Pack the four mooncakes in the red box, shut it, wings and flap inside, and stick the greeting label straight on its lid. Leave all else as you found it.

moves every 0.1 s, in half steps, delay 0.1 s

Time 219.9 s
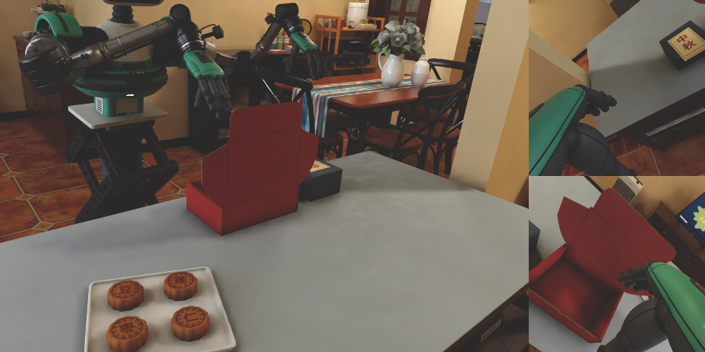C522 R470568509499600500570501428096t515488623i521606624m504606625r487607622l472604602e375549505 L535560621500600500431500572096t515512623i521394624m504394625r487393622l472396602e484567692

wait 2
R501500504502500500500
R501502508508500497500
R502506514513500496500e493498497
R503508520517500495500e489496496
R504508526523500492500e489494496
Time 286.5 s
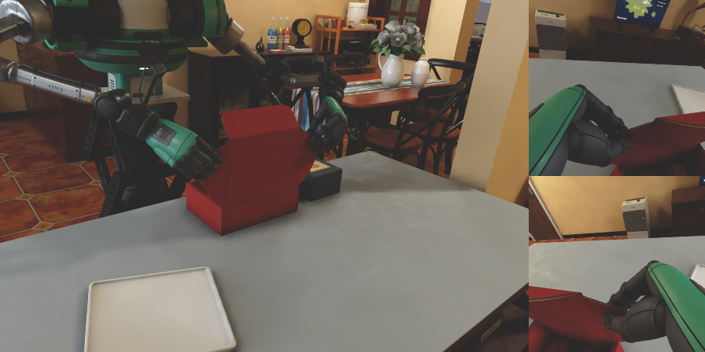C522 R475583459561564547561500421001t515537625i521553626m504554625r487554622l473555609e349534470 L533581503439564453438500579001t515463625i521447626m504447626r487447622l472445610e511563620

R495502509500516502500t502519493i499489496m500498498e489512506 L495500505500484500500t503476489i499513494m500505496r501504498
R492502513500528500500t504531485i498486493m501495496r501495498e484528511 L491500510500474500500t504468484i499515492m500507496r501505498
R492502515500536500500t504533483i498484492r501495497e483544517 L488500512500464500500t504469485r501506497
R492500515500542500500t504532484i499482491m500494497r501494497e487552520 L484500513500460500500i499515493r501505497
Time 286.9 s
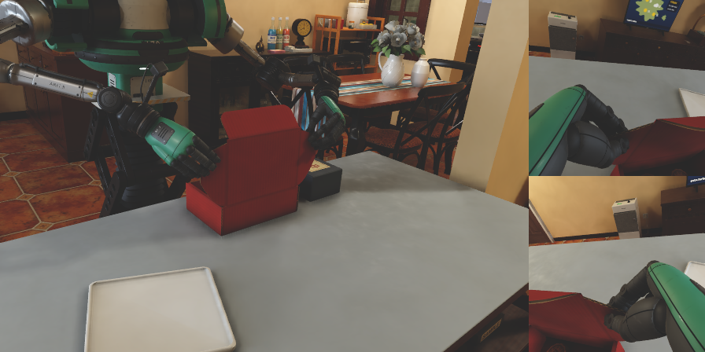C522 R475583460564565541553500415000t515538625i520551626m504552624r487551623l473550610e347536471 L533581503445564447431500572000t515462624i521449625m504448624r487448622l472451610e510563624

R492500515500544500500t503530485i501480491r501494497e497544517 L484500513500458500500t504471486r501506497
R495498517500544498500i498481492e506542513 L484500511500458502500i502516493
R497498519502544498500 L481498509500456502500r501506497
R497498519502544498500 L481498505500456502500
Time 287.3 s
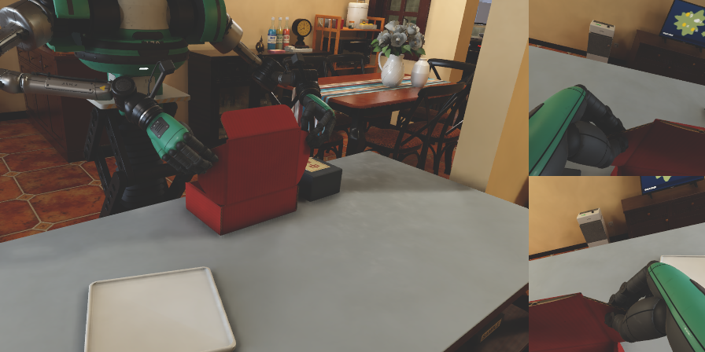C522 R474583462573565521527500404000t516539624i522551626m503552624r487552622l473549609e346545475 L530581505462564434414500550000t515461624i519449625m503448624r487448622l472451610e506565631

R499498520502544498500 L480498503500456502500
R502498522502544498500 L480498503500456502500
R504498522502544500500 L480498503500456500500
R506500521502542500500e565536512 L480498501500456500500
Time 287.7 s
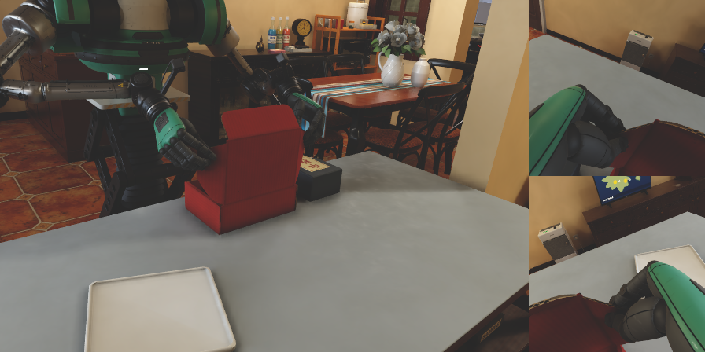C522 R473583465577564498498500400000t516539624i521551626m503552624r487551622l473549609e353554477 L528581506483565426403500523000t515461624i520449625m503448624r487448622l472451610e496575628

R508500521500542500500e571534513 L480498499500456502500
R508500521500542500500e572532517 L481498497500458502500
R507502519502540500500e572530520 L481498495500462502500
R507502517502534500500 L483496495500466500500
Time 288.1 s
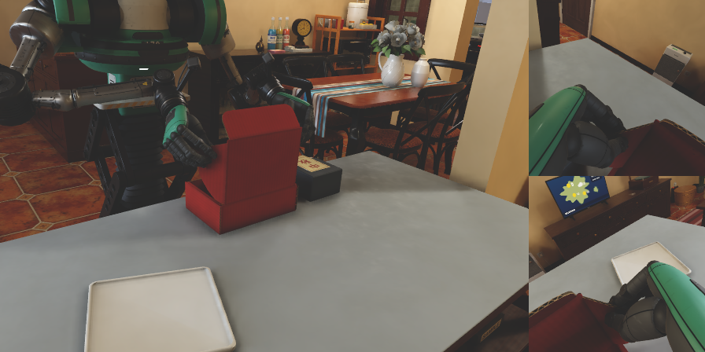C522 R474583468573564476469499405000t516539624i521551626m503552624r487551622l473549609e365561480 L525581507505565424400500493000t515461624i520449625m503448624r487448622l472451610e485584620

R507502515502528500500 L485498496498472500500
hold
R505500505500506500500 L495498497500494502500
hold
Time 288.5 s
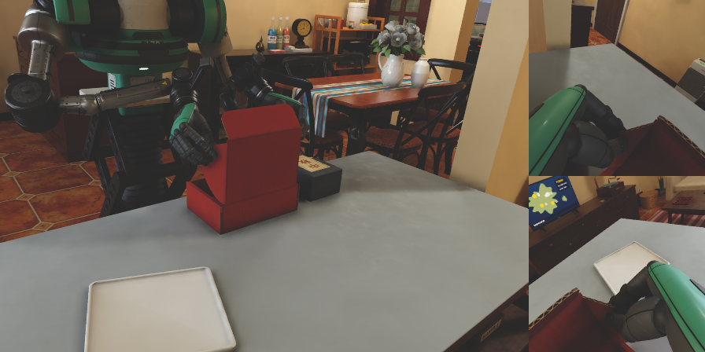C522 R474583470567564463452500412000t516539624i521551626m503552624r487551622l473549609e375564483 L523581506520564426403500475000t515461624i520449625m503448624r487448622l472451610e480587612

hold
hold
R505504517497498496500t502529487i498483492m501495498 L482502499496502499500t503474488i500515493r501505498
R508508533495498495500t501527488i498483493m501496498 L465508500493502495500t503475489i500514494m501506497
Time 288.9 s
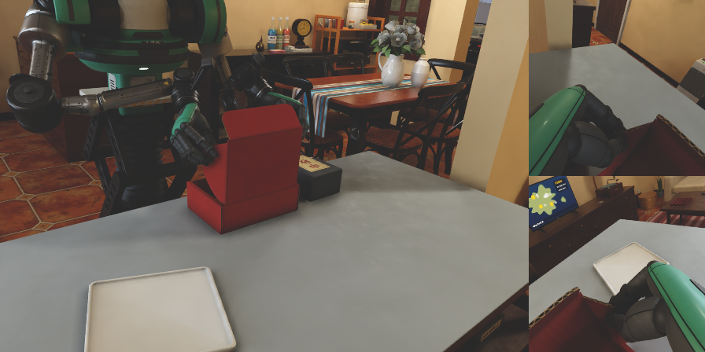C522 R474583470567564462451499413000t516539624i521551626m503552624r487551622l473549609e376564483 L523581506520565426403500474000t515461624i520449625m503448624r487448622l472451610e480587612

R500520549490496491500t501526489i498483493r501495498e496530525 L454518514489502492500t503477490r501504498
R486532553486496488500t501524490e479548542 L454528528484502488500t502478491i500515494m501505498r500502499
R475546555481498485500t500523490i499482493r501498499e462560555 L454540540477502485500t500479491
R470556554477498482500t497523490e456560562 L456550542475502484500t499480491m501504498r500499501e469488592
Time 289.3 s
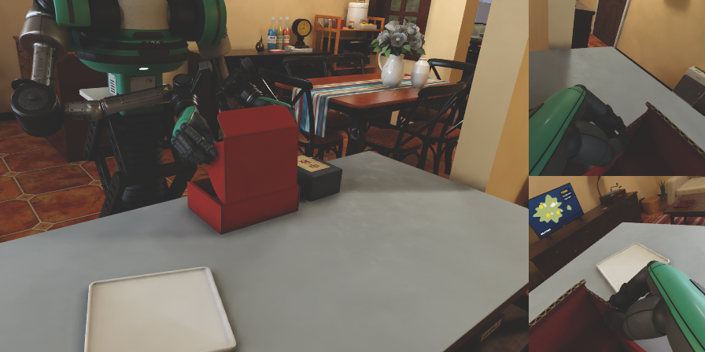C522 R472586477571556458452495413000t519540624i524554627m504551624r488547621l473549609e372572490 L516584510524556421404505474000t518460624i522445627m504449624r488452620l472451610e473588624

R472568549475498482500t495523490m500497499e452554565 L462560539475504484500i498516493m501503498
R474574541475496484500e452546565 L469566533477504484500
R479568530480496487500e459536557 L476560526479504485500
R483560519486496490500t499523490i495482493r500499500e469526546 L483550517484504488500t498481492i497516494m500503499r500501500
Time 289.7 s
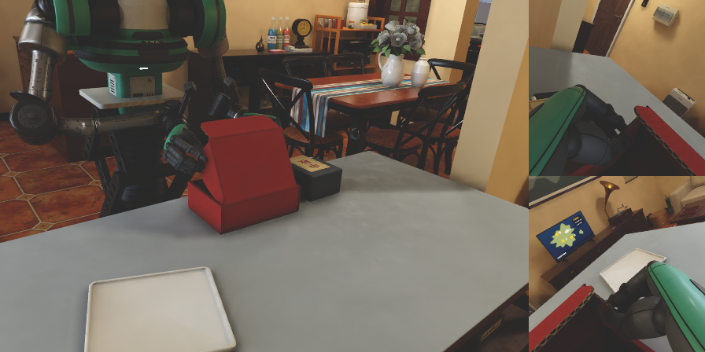C522 R467594485577539450450488414000t519540625i524554627m504551624r488548621l473549609e365580499 L510593518530540414405512473000t518460624i523445626m505449624r488451621l472451610e468585636

R491538508493496495500e482514527 L491528506491504493500
L496512499497502496500i497517494
hold
hold
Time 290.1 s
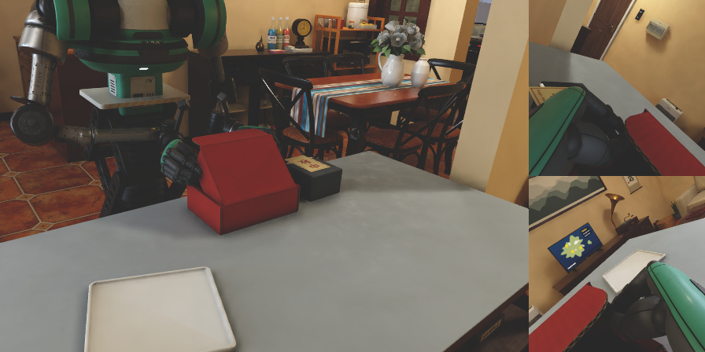C522 R465600488580530448450484415000t519541624i516554626m504552624r488547621l473549609e361583506 L508598520531531410405515473000t515461624i520446626m504448625r488452621l472451610e466584640

Lt502480492i501517493r500501499
R498508498t499511496i503489497m500498499
Rt500499500i500501500m500499500
R498508500m500501500r500501500l500501500
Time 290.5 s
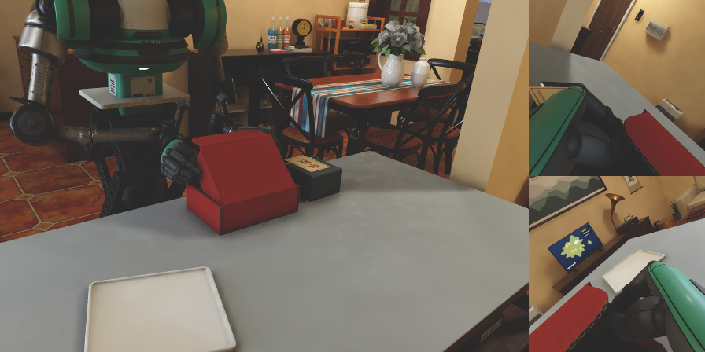C522 R465600488580531448450484415000t520540624i518554626m504552624r488547621l473549609e361583506 L508599520531531410405516473000t515461624i520446626m504449624r488453620l472451610e466584640

R496506503t499499500i498502500m500502500r500502500l500502500
R489502510t499499500i498504501m500503500r500504500l500503500
R477496520500500502500t499498499i499504500m500504500r500505500l500504500e475508520
R466488530501498504500t497492499i500512499m500508500r500511500l499514500e464508526
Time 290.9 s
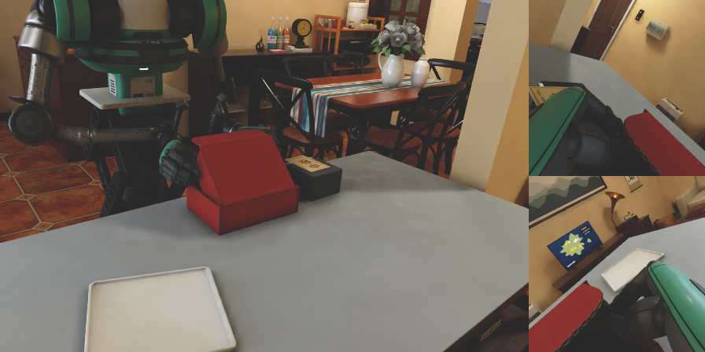C522 R463601489580532449451484414003t520537625i516556627m504554624r488550621l473552609e360583506 L508599520531531410405516473000t515461624i520447626m504449624r488453620l472451610e466584640

R461478535499496506500t496485499i502514499m500514501r500515501l499517500
R469474532498490514500t495479499i502516499m500518501r500518501l500517500
R485472523498484525500t497481500i501514500m500519501r500519501l500517500
R502472514499480531500t499483500i503516499m500515500r499520500l499519500
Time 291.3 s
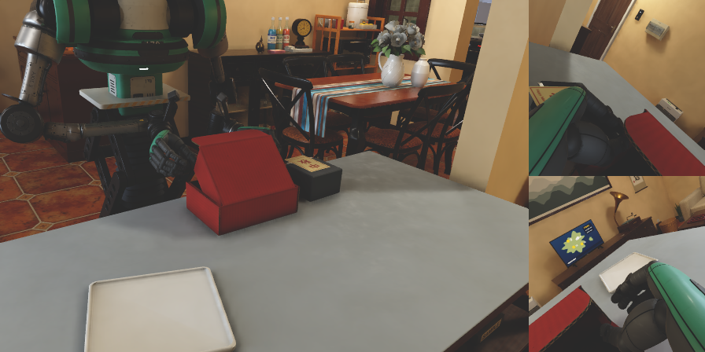C522 R457597495579537452456481412036t515520624i518571626m504570625r488567622l472570610e353584509 L508599520531532410405516473000t516461624i520447626m504449624r488453620l472451610e466584640

R511472506499480533500t500485501i503517500m500517500r500515501l500520499
R515474504499478533500t500484501i503518500m500518500r500520500l500518496
R517474503500478535500t500489500i501513500r500515500e509484470
R517474503498478535500l500506498e513484469
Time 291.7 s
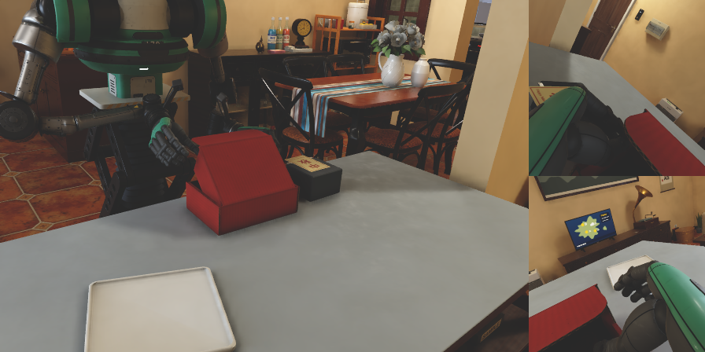C522 R459592498575555463475472407077t515500625i521592626m504592626r488591622l472594607e352581505 L508599520531532410405516473000t516461624i520447626m504449624r488453620l472451610e466584640

R517474503498478535500e518486473
R517474505499478533500e520490474
R517474505499478533500e524490476 Lt500479491m500502499
R517474505500478535500e531490477
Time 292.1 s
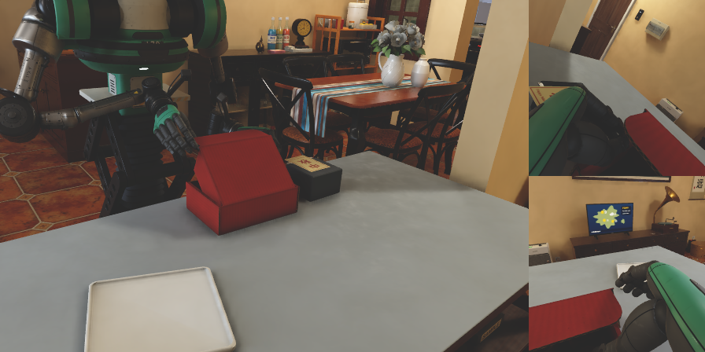C522 R462588499565571473497468405084t515497624i521597625m504596626r488597622l472597606e355578499 L508599520531532410405516473000t516461624i520447626m504449624r488453620l472451610e466584640

R517474503500478535500e535488478
R517476503500478535500e539488479
R519476505498478535500e543486479
R519476505498478535500
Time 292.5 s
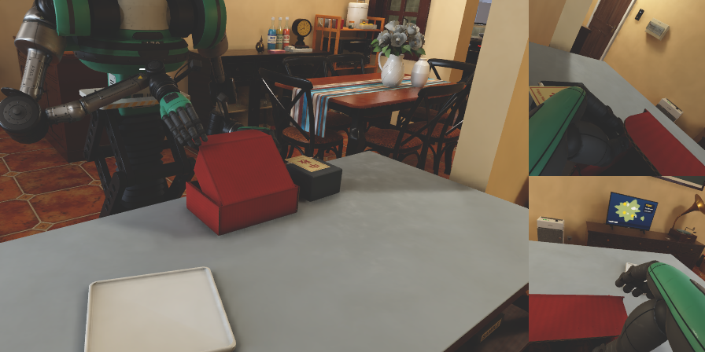C522 R465583500550585482519469407084t515497624i521597625m504596626r488597622l472597606e362576495 L508599520531532410405516473000t516461624i520447626m504449624r488453620l472451610e466584640

R519476505499478533500
R517478505500480535500
R519478505500480535500
R519482505500478535500e556474481
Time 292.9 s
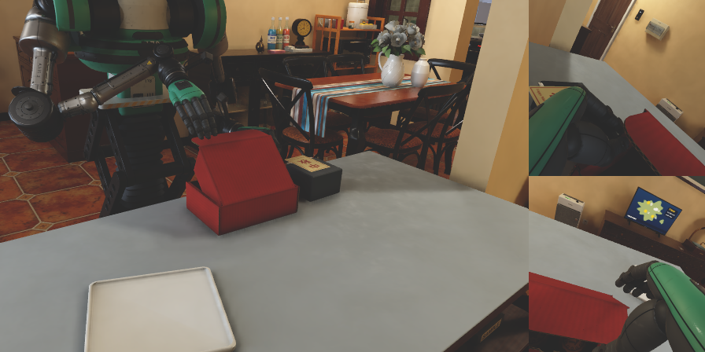C522 R468579502528595487542476413084t515497624i521597625m504596626r488597622l472597606e375572491 L508599520531532410405516473000t516461624i520447626m504449624r488453620l472451610e466584640

R519490505501478532500e549468478
R515502504503482530500
R513520504506486523500
R508534501507492517500
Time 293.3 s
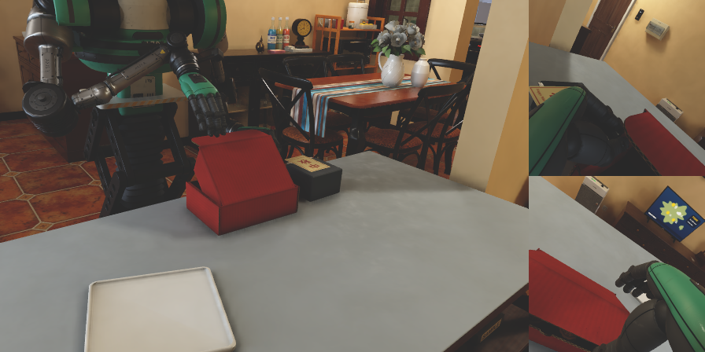C522 R470578502510599490556486418084t515497624i521597625m504596626r488597622l472597606e382568488 L508599520531532410405516473000t516461624i520447626m504449624r488453620l472451610e466584640

R504542499506496509500
R500536498505500505500
hold
R500504500
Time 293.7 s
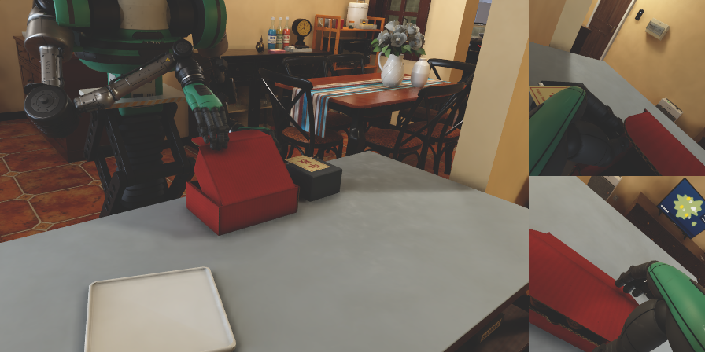C522 R471586503504600494559493420084t515497624i521597625m504596626r488597622l472597606e382569489 L508599520531532410405516473000t516461624i520447626m504449624r488453620l472451610e466584640

Lt499480492m500501500
R500500500
Lt499485494i500513495
Lt500495498i500504498
R500500500 L498502502t500501500i500499500m500500499r500499500
L496500503t500501500i499499500m500499500r500498500l500498500
R498502502 L495498507t500502500i499498500m500498500r500497500l500497500
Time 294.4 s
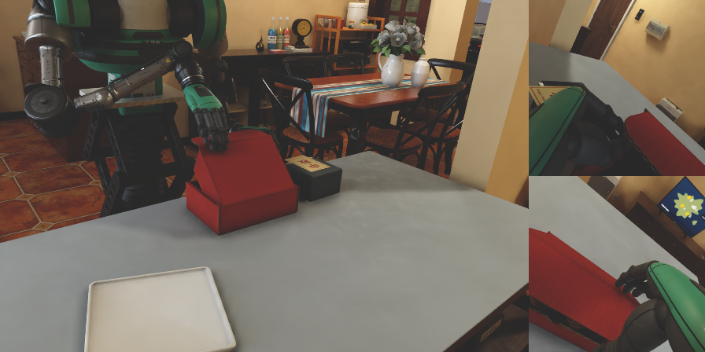C522 R471586503504600494559493419084t515497624i521597625m504596626r488597622l472597606e382569489 L508599520531532410405516473000t516462624i521445626m504448625r488453620l472451610e466584640

L489492520t500502500i499498500m500497500r500497500l500496500
L486488537t499505500i500494499m500494500r500492501l499493500
L497482545504506499500t499508500i500490499m500490500r500486501l500484500
Rm501500500 L515476540506514499500i501493499l500487500
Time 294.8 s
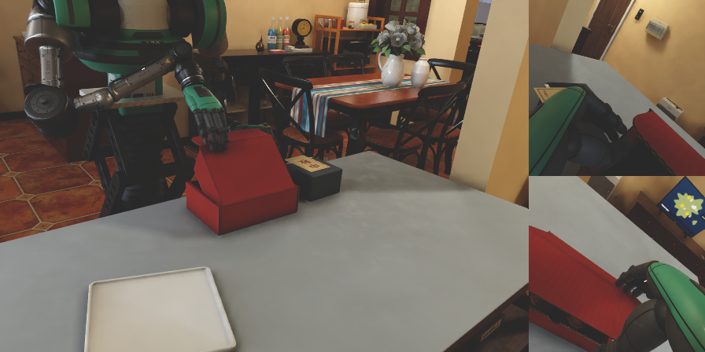C522 R471586503504600494559493419085t515497624i521597625m504597625r488597622l472597606e382570489 L506598524530532410405516473007t516465624i520442626m504445625r488449620l472447609e466582644

L546476519510526496500t500503500r500492501
Ri501499500 L568478497513534496500m500497501l501497500
L577482475515538495500r499498501e615434509
L567488463517540495500e612436492
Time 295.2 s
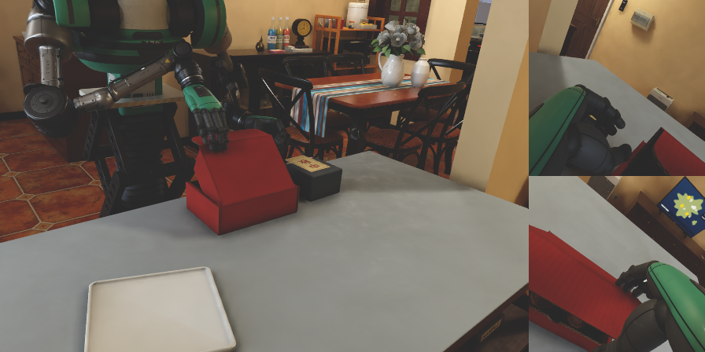C522 R470586503504600494559493419085t515497624i521597625m504598625r488597622l472597606e382570489 L513594528517538409402519490020t515471624i521435625m504437625r488436621l472434609e478572653

L555498450517540495500e601446473
L543504442517538495500e589456459
Rm500499499 L535508431517538495500e580464444
Ri500499501 L530512424517538495500e574468433
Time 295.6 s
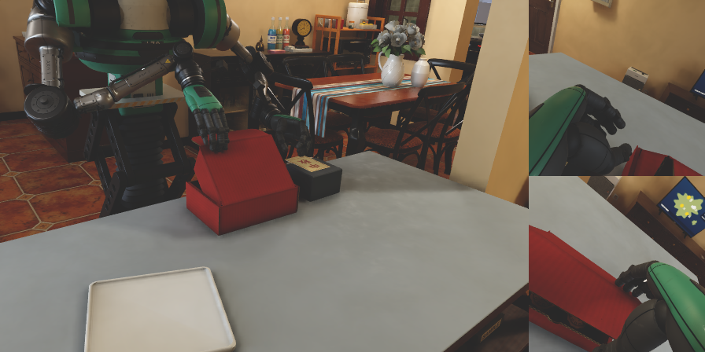C522 R470586503504600494559493419085t515497624i522597625m504597625r488597622l472597606e382570489 L525593517491549413405521522020t515471624i521435625m504435626r487435622l473433610e502559646

Rm499499500 L523516419517540495500e570468422
L517518420517540495500e565466416
Ri499499500 L508518426515536495500e557462416
L499518431515534495500
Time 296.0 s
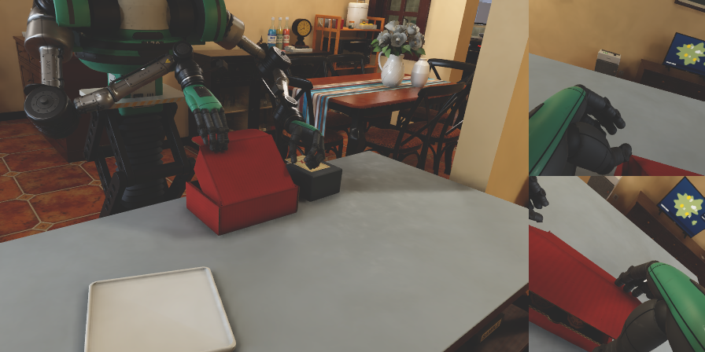C522 R471586503504600494559493419085t515497624i521597626m504597625r488597622l472597606e382570489 L528596504472557423413520546020t515471624i521435625m504435626r487435622l473433610e512555634

L492518437515532495500
Ri500499500 L486518438513532496500
L478522441515532495500
L470520440515534495500
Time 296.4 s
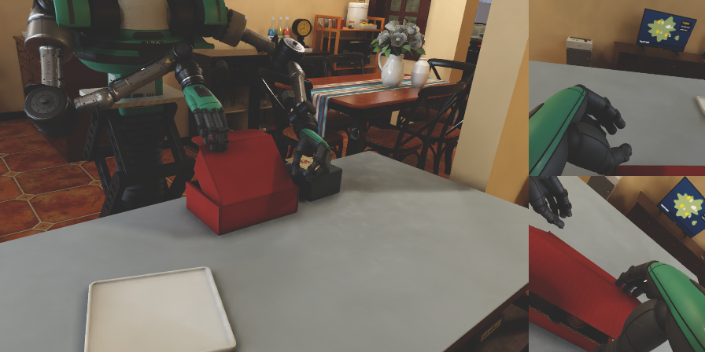C522 R471586503504600494559493419085t515497624i521597626m504597625r488597622l472597606e382570489 L527600491458565436427517566020t515471624i521435625m504435626r487435622l473433610e522544616

Rm501499500 L466520441517536493500
L456522442517538493500
L448522444517538493500
L442524445517538493500
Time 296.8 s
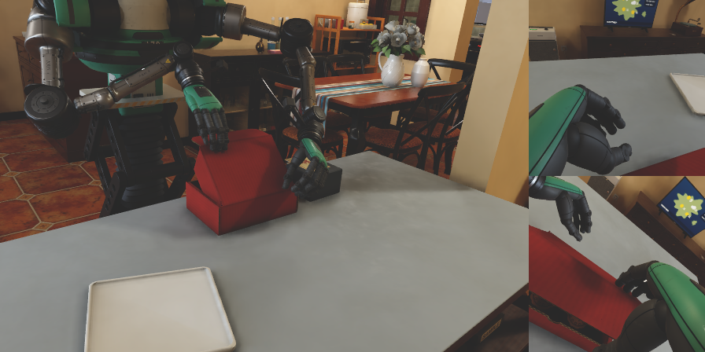C522 R471586503504600494559493419085t515497624i521597625m504597625r488597622l472597606e382570489 L520604479446571455446511583020t515471624i521435625m504435626r487435622l473433610e524528591

L441524447517536493500e449486389
L446524454515532495500e449506413
Rm500500501 L452524465513526496500e457522438
L462526480508516497500e472528464
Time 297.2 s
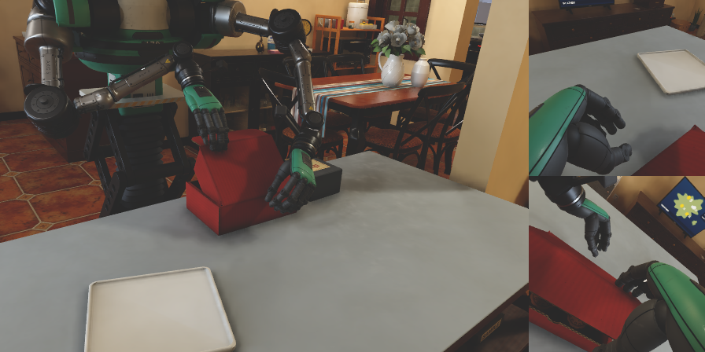C522 R471586503504600494559493419085t515497624i521597625m504597625r488597622l472597606e382570489 L508609469440577478469503595020t515471624i521435625m504435626r487435622l473433610e515524569

L470528491504508497500e483528485
Rm499499500 L478532502e495532497
L482530503
L490520504
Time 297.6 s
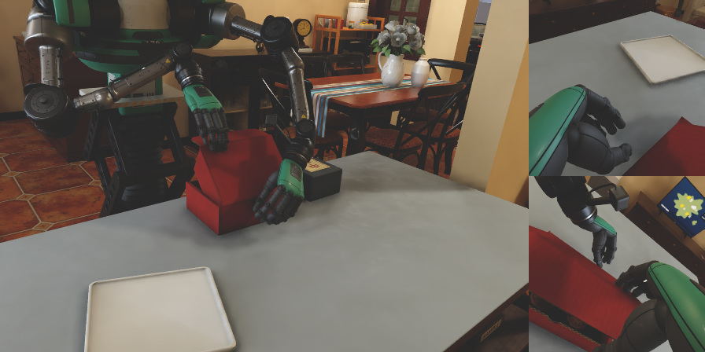C522 R471586503504600494559493419085t515497624i521597625m504597626r488597622l472597606e382569489 L501614467440579486477500597020t515471624i521435625m504435626r487435622l473433610e511530564

Ri500498500
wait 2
Ri500499500
R498502500
R500512498498500498500m500499499
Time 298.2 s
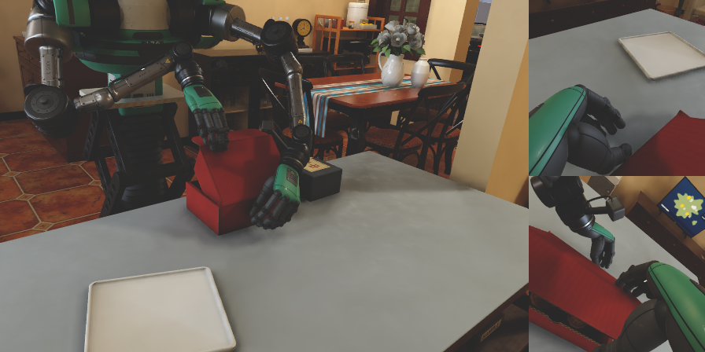C522 R471586503504600494559493419085t515497624i521597625m504597626r488597622l472597606e382570489 L500617467440579485476500597020t515471624i521435625m504435626r487435622l473433610e511532564

R501524496493500495500
R503534493491500493500
R503536493491500493500
R505536493486500490500
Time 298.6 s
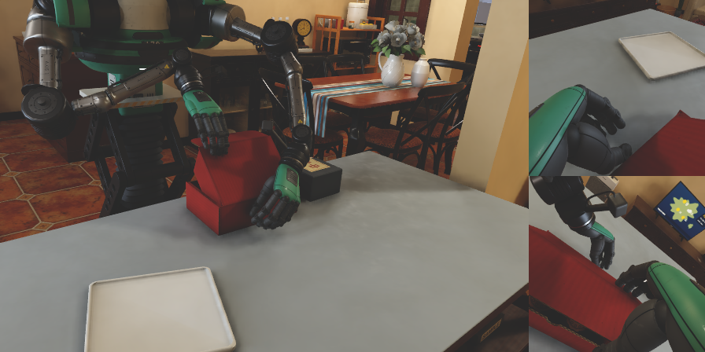C522 R471591502508599490558487420084t515497624i521597625m504597625r488597622l472597606e378571490 L500617467440579485476500597020t515471624i521435625m504435626r487435622l473433610e511532564

R505534491482500487500m501499501e480502499
R508532487477500485500i500498501e481500497
R513528480479500485500t501504501e486500498
R518528475484500488500t500506501e492502499
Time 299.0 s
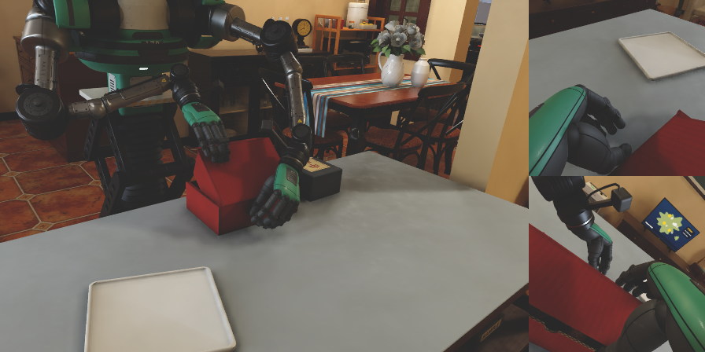C522 R472596500516596478557473422090t515493623i521598625m504598625r488597622l472597606e376571489 L500617467440579485476500597020t515470624i521435625m504435626r487435622l473433610e511532564

R518526473491500493500t501507502i500497501 Lt500501500
R518524473502500500500t501508502
R518520473509500507500i500496501m499497501
R518518475514500510500t501508502
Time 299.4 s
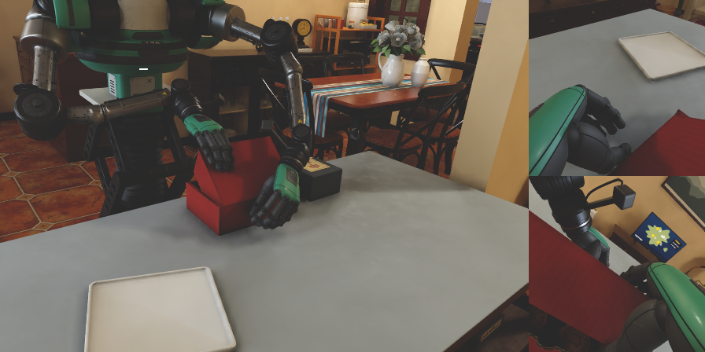C522 R476600495521593471555464425090t515494624i521598625m505598625r488597622l472597606e374571489 L500617467440579485476500597020t515470624i521435625m504435626r487435622l473433610e511532564

R515516479514500510500t500507501i500497500m500497500l501497501
R510510488511500506500t500509501i500495501m500496500r500499500 Lt500502500
Rt500514501i500492501m500494500r500498500
Ri500491502
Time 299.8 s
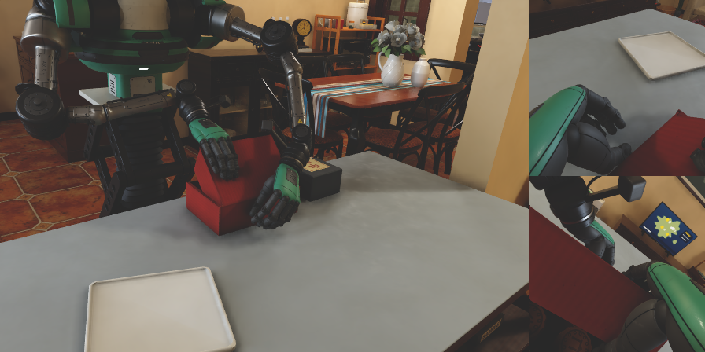C522 R478602492517596478557472423086t515498625i521598625m504598625r488598622l473595607e376571489 L500617467440579485476500597020t515470624i521435625m504435626r487435622l473433610e511532564

R500506500t500506501i500495501m500497501r500499500
Rt500501501i500496501
Rt500498500i500497500m501498500
R500510502507500505500t500497500i500498501 Lt499502501
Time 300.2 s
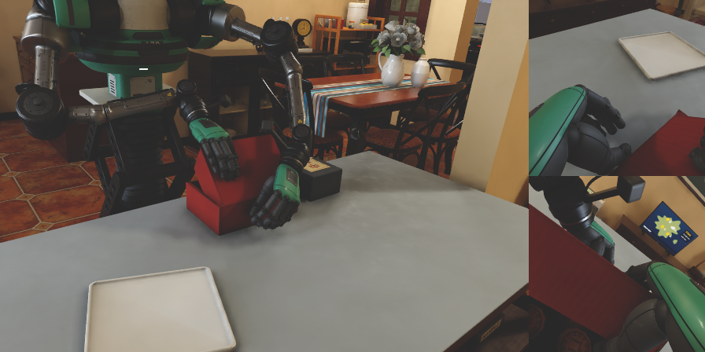C522 R478602492517596478557472423081t515502625i521598625m504598625r488597622l473594607e376571489 L500617467440579485476500597020t515470624i521435625m504435626r487435622l473433610e511532564

R498516502511500508500t499500500i500497501m501497500
R497522507516500514500t500501500m500498501
R492530511523500516500t500505500i500493501m500496501
R490534514525500518500t500506501m500495501 Lt500501500
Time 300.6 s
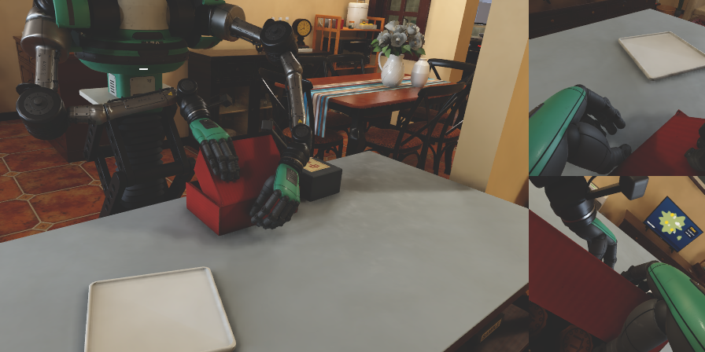C522 R478603492514597482557477421088t514497625i521601625m504600624r488598621l473594607e377571489 L500617467440579485476500597021t514471625i521435625m504435626r487435622l473433610e511532564

R490532514523500516500m500494501
R493522509516500514500i500495501m500496501
R495516507t501509501r500499500 Lt501502500
Rt501511501i500493501m500493501
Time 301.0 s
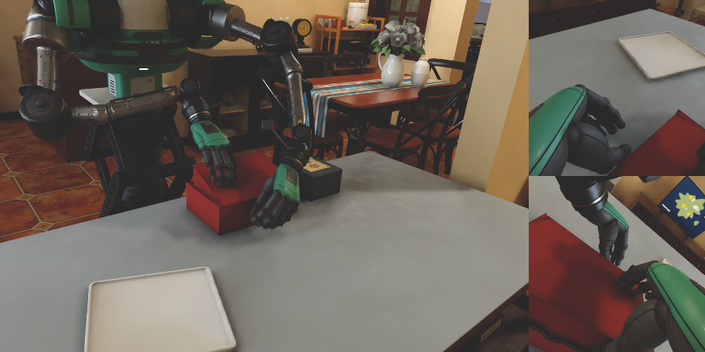C522 R476606495506600492559490419090t514496624i521600625m504602624r488597622l473594607e378571490 L500617467440579485476500597021t514471625i521435625m504435626r487435622l473433610e511532564

Rt501512502i500492502
Rt501513502m500491502r500498500
Rt501514502i500491502
R496514503l500499501 L500496498
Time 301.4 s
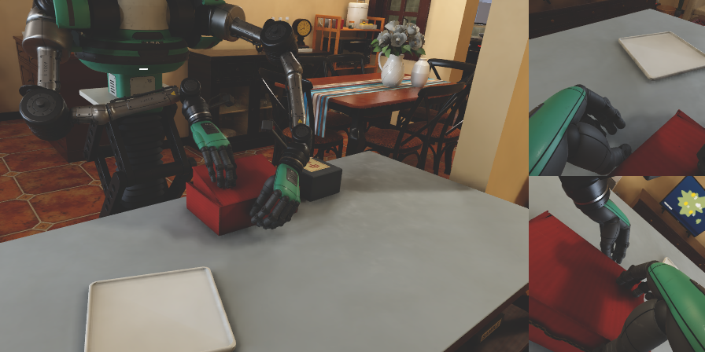C522 R476606495505600493559491419090t514497625i521601625m504603624r488596622l473594607e378571490 L500617467440579485476500597021t515471624i521435625m504435626r487435622l473433610e511532564

R495518505t501509501i500494501m500493501r500501500l500501500 L503482495
R491524510t500499500i500499501m500497501r500506500l499506498 L507462493
R490528514t500492499i500500501m500500501l499509496e494502501 L517440493t501500500
R490526514t500491499i500499501r500507500 L524426498t500499500
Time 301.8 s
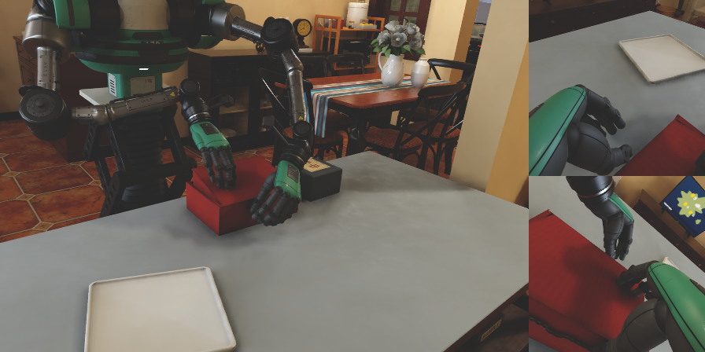C522 R475607496505600493559491420091t515498625i521602625m504606624r488597621l473596607e377572490 L501613466440579485476500597022t515472625i521435625m504435626r487435622l473433610e511529564

R490520514t500492498i500501500r500505500 L540420512
R488518516t500497499m499495502 L551426524e526456534
R487518518m499493502 L549442528
R487520518t500501500m499489503 L536460522
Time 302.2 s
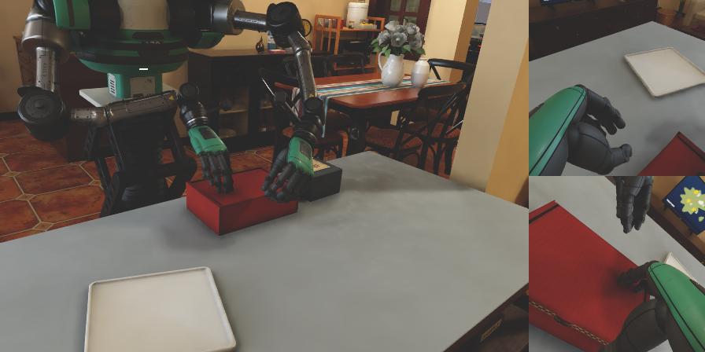C522 R474610498504600494559493419096t515489623i521605625m504612623r488605622l472603603e376572491 L508599468440579485476500597021t515471625i521435625m504435626r487435622l473433610e515518569

Rm500485503 L518480511
Rm500482504 L507492503
Ri500497501m500480503
R495516505507500505500i500496501m500479503
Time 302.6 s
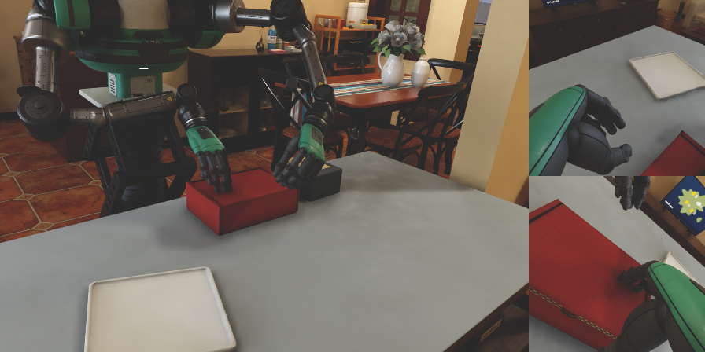C522 R473611500505600493559491419096t515490623i521607624m504614623r488605622l472603603e375573491 L512593471440579485476500597021t515471625i521435625m504435626r487435622l473433610e517515572

Rm500478503
Ri500496501m500477503 Lt500501500i500498501
Rm500477504 Lt499509501i501488502m500494501r501505497l500501499
Rm500477503 Lt499524502i502477502m500480502r502519484l503512494
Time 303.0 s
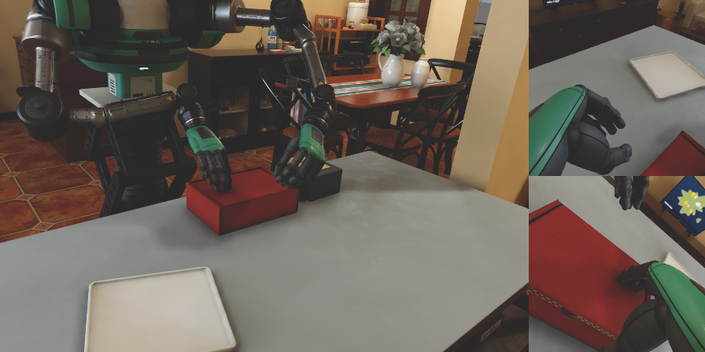C522 R473611500506600492559491419096t515490623i521604624m504610623r488605622l472603603e375573491 L512593471440579485476500597021t515471625i521435626m504435626r487435622l473433610e517515572

Rm501478504 Lt500534500i503466499m501470502r503526464l507527477
Rm501478503 Lt501531498m502468500r502520455l506525463
Ri500501500 Lt501520496i501483496m502476497r501505465l503514459
Rm500478503 Li500493498l500502476
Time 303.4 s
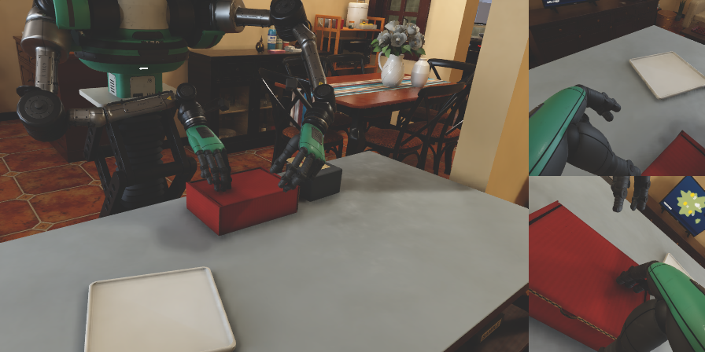C522 R473610500506600492558490419096t515490623i521602625m504606625r488605622l472603603e375573491 L512593471440579485476500597084t515503626i523402627m505407628r490462587l479459588e517515572

Lr500499494l500499488
Lr500500498
Rm500478502 Lr500500498
Lr500500498l500500498
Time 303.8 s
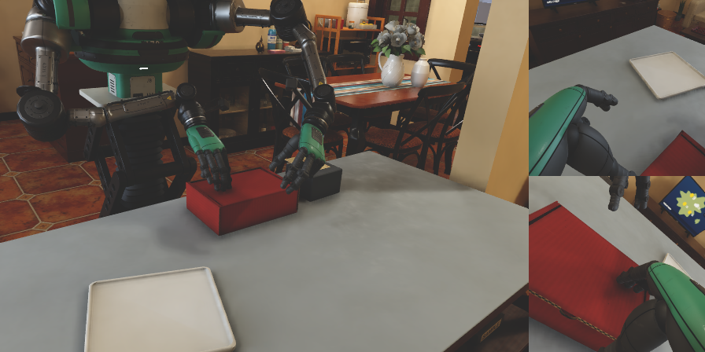C522 R473610500506599492558490420096t515490623i521604625m504605625r488605622l472603603e375573491 L512593471440579485476500597096t515512623i524394624m506394625r490460569l479461561e517515572

R495518505t500507501i500496500m500487501r500497500 L500500502t500492502i500503501m500503501r500500497
R495500505t500513501i500490500m500489500r500492500l500495502 L503498516497496496500t500486501i500508501m500509500
R494478503509498507500t500515501i500487500m500487500r500488500l501493504 L504496534492492489500t500484501i500511501m500512500
R497456492507486505500t500513500i500488500m500487500r500488500 L502492562487486482500t500488500i500512500m500511500
R501442480503472504500t500513500i500487500m500489500r500488500l500495503 L500488583484484476500t499489500i500510500m500512500
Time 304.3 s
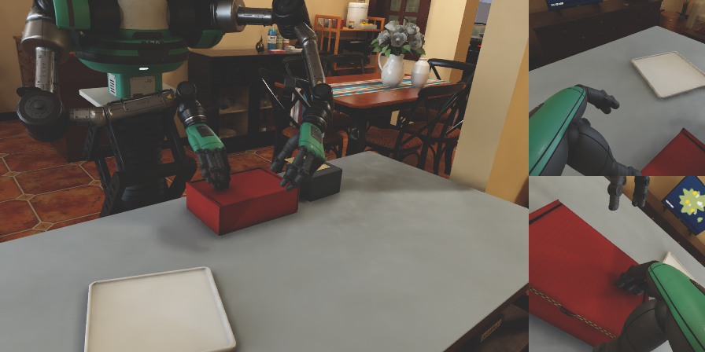C522 R472609500504600494559493420079t515501624i521594625m504596625r488597622l472599605e376572491 L513593474443580482474503596082t516499624i523403626m506402625r490460566l479461559e520513577

R502450475501462504500t500515500i500487500m500488500r500488500l500493503 L498486596481480473500t499487500i500511500m500512500
R501464471498458502500t500516500i500488500m500488500r500488500l500491503 L496488598479480471500t500487500i500511500m500512500
R501474469498456502500t500512500i500488500m500488500r500488500l500488502 L496488598479480471500t500489500i500510500m500512500
R501478469498456502500t500509500i500488500m500488500r500488500l500488500e470462466 L496490596479480473500t500491500i500511500m500512500
